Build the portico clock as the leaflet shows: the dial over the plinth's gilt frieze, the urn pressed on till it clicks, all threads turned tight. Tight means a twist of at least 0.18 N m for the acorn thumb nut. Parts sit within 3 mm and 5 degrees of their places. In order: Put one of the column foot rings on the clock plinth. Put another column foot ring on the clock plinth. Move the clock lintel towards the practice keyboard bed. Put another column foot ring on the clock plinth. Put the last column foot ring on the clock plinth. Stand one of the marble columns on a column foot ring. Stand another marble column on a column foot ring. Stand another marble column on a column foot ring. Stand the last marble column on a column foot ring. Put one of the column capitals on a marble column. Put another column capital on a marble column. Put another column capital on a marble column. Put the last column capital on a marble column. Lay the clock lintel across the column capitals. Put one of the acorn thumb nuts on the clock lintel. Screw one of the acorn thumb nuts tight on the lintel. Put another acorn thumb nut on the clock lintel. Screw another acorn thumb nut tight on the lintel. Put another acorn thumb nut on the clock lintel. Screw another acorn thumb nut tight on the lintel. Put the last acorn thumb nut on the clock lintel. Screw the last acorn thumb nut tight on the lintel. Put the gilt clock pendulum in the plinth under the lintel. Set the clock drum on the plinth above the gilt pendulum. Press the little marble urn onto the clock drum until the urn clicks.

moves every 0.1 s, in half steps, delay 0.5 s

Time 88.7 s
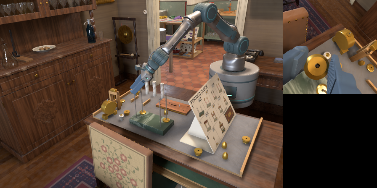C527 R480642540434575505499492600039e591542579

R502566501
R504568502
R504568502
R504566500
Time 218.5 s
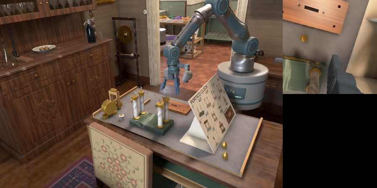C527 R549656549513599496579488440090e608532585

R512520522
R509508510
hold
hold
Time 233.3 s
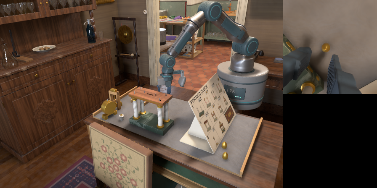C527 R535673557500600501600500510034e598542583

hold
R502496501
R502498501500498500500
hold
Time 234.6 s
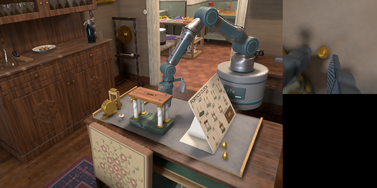C527 R535683557501600500598500518034e594549582

R502522501
R502514501
R500510500
R500504500
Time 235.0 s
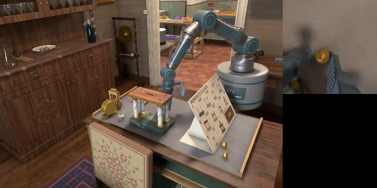C527 R535690557501600500598500518034e592554580

R500500500
hold
R502498501499500502466
hold
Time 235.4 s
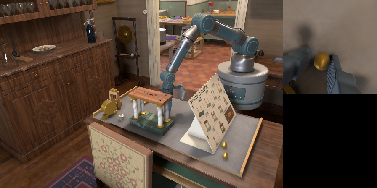C527 R535695557501600500598499518034e590557580

R503496499500500500500
R503496499
hold
hold
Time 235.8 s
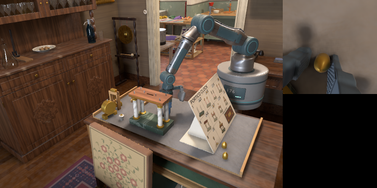C527 R535696557500600500598500518034e590557580

hold
hold
hold
R502496501
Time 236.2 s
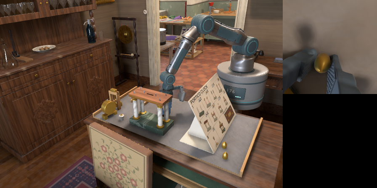C527 R535696557500600500598500518024e590557580

R500496500
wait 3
R504492502
R502484501
R503464499500496500500
R502444496499492502500
R503418493497482501500
R503398488497470501500
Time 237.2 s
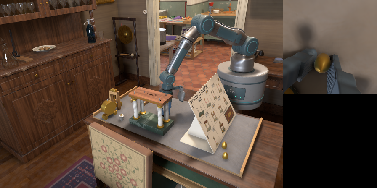C527 R534696556500600500598500518024e590557580

R501380481497458503500
R503374477497450503500
R505372472497440503500
R506374466497434501500
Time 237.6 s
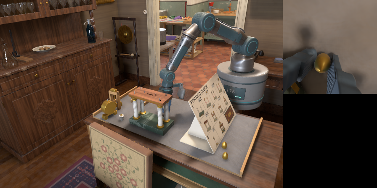C527 R534688556499600499598501522024e594550581

R503384456500426500500
R500400448503422499500
R496422436504418500500
R492440430506416500500
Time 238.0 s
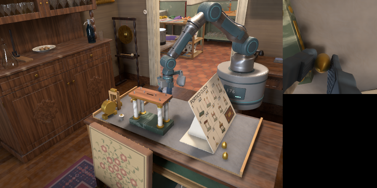C527 R534664552498600496586503551024e603536584

R492458432506422502500
R492472442504436502500
R494484458501456503500
R496492472501472503500
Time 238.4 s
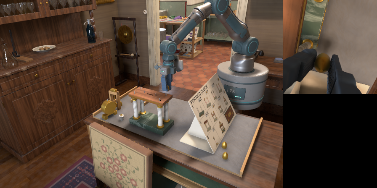C527 R534642542500600496548503588024e609532581

R501496487500486500500
R502496496
hold
R502496501499500502500
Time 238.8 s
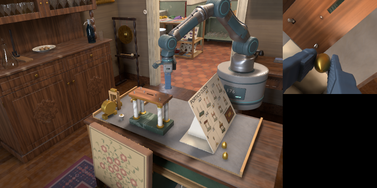C527 R532634529501600501498499600024e608536575

hold
hold
R502500501
R499506502
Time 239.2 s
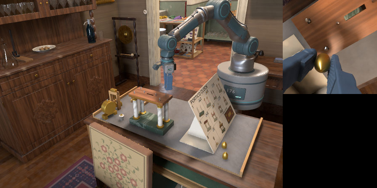C527 R531634527501600501489499599024e607538574

R496510500
R491514501
R492518499
R494520500
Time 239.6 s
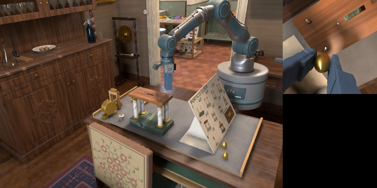C527 R531634526500600501489499599024e608538574

R498518499
R500514500
R504512502
R504510502
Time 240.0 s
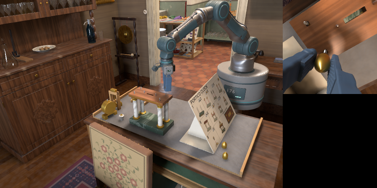C527 R529637526500600501489499599024e605540573

R502510501
R502504501
hold
hold
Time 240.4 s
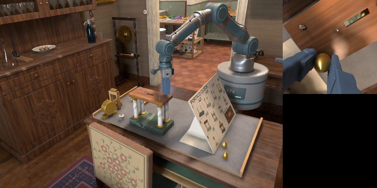C527 R528641526500600501489499599024e604542572

R504498500497524501500
R508498501497552501500
R511498500497584501500
R513498499498606499500
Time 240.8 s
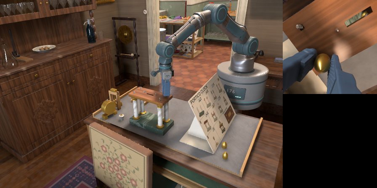C527 R528643526500600501489499599024e604543572

R515498495498618499500
R514498493498622499500
R512498492500622500500
R510498491500620500500
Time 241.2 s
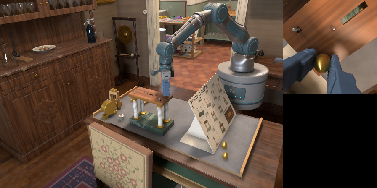C527 R529643526500600500513500599024e605542572

R506498490498620499500
R505498489498620499500
R503498488498620499500
R500498489500620500500
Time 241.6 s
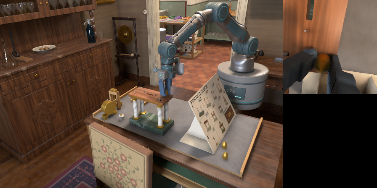C527 R531643525500600500582500557024e606541572

R498498490499622502500
R495498491499622502500
R493498495499620502500
R493498497500620500500
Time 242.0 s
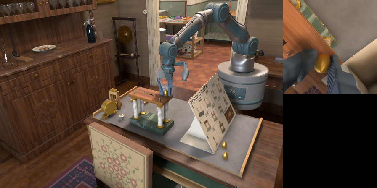C527 R532643523500600500597500475024e606542570

R492498499500620500500
R491498501499620502500
R491498505499620502500
R492498508500622500500
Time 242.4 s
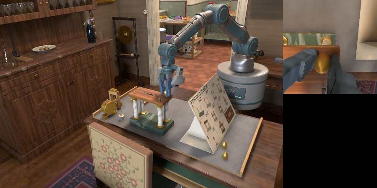C527 R530643521500600500544500410024e604544569

R494498508500622500500
R495498511500620500500
R499498513502620501500
R501498513502620501500
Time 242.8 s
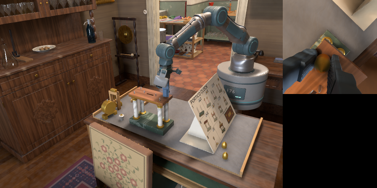C527 R528643520500600500461500408024e603546569

R504498512500620500500
R505498513500616500500
R507498509500596500500
R508498508501572498511
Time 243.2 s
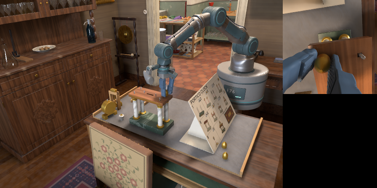C527 R526643522500600499405500470024e602546570

R505498504501540498500
hold
hold
R504496502500494500500
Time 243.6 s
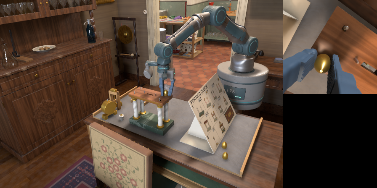C527 R526643525500600500414500551024e603544571

R502496501500476500500
R498494499499452502500
R498496495499422502500
R498496490500398500500
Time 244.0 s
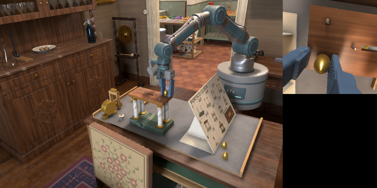C527 R526643525500600500429500570035e602545572

R501496487500386500500
R502496486500382500500
R506496485499382502500
R510498487499384502500
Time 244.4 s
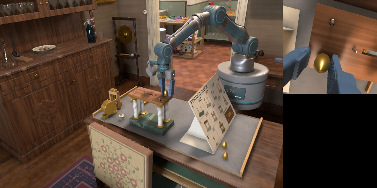C527 R526643525500600500414500552035e602545571

R513498490500384500500
R515496491500384500500
R516496494500382500500
R519496497500382500500
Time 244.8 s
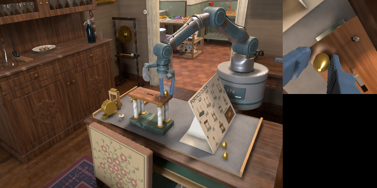C527 R525643522501600500404501473035e602547570

R520496500500384500500
R518496503500384500500
R516496504500384500500
R516498509500384500500
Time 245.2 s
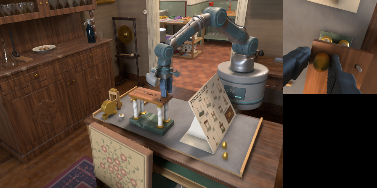C527 R527643520500600500455500411035e603546569

R515498511500384500500
R512496514500384500500
R507496514500382500500
R506498516500382500500
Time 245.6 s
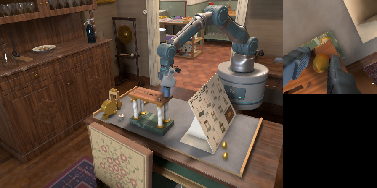C527 R530643520500600500536500407035e605544569

R504498517500384500500
R502496516500384500500
R496496514502384501500
R495496511502384501500
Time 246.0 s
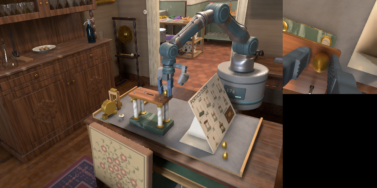C527 R532643522500600500593500464035e606541571

R492498510500384500500
R490498509500382500500
R489498506500382500500
R490496502501388503500
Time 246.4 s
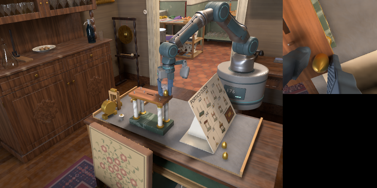C527 R532643525500600499589500545035e606540572

R493496497499408502500
R498496495500432500500
R500498496500462500500
R503498499500486500478
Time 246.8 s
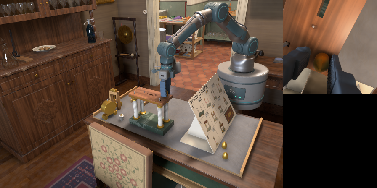C527 R530643527501600500527500596035e604542573

hold
hold
hold
hold
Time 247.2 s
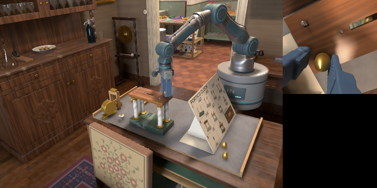C527 R528643526501600500468500595035e603543572

R504496502499500502500
hold
hold
R506496502500522500500
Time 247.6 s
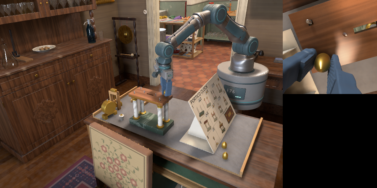C527 R528643526501600500465500594024e603543572

R508496501500550500500
R513496501500582500500
R515496500500602500500
R516496498500614500500
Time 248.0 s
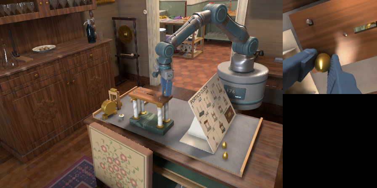C527 R528643526500600500465500594024e604543572

R515496495500616500500
R514496493498616499500
R512496492498616499500
R508496490498616499500
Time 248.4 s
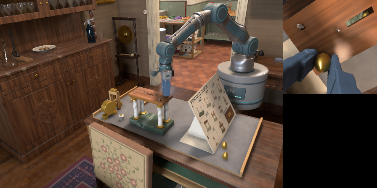C527 R529643526500600500507500600023e605541572

R506496490498616499500
R505496489498618499500
R503496488498618499500
R500496489498616499500
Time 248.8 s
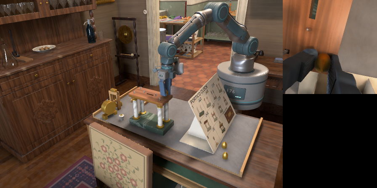C527 R531643525500600500578500563023e606541572

R498496490498616499500
R495496491498618499500
R494496493500618500500
R493496497500616500500
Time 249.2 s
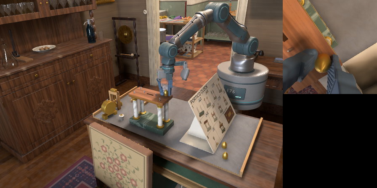C527 R532643523500600500599500484023e606542570

R492496499499616502500
R491496501499616502500
R492496503499616502500
R493496506499618502500
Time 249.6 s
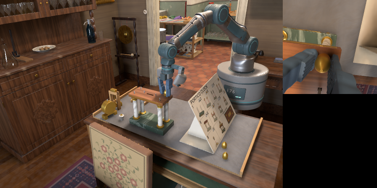C527 R530643521500600500554500416023e604544569

R494496508500618500500
R495496511500616500500
R497496512500616500500
R499496513502616501500
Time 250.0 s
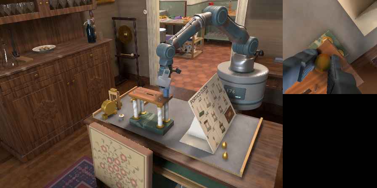C527 R528643520500600500475500403023e603546569

R503496514502616501500
R505496513500616500500
R508496512500614500500
R509496510500594500500
